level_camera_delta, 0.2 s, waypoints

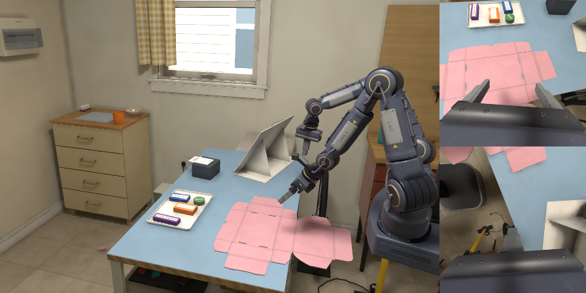R 410 582 1527, -8 100 4, -85 -8 52, 0. L 270 633 1203, -53 79 32, 52 0 86, 100. Base. Camera 776, 0 34 94, 100 -1 0

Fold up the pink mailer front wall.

R501500501500500500500 L501500501500500500500 B502502506
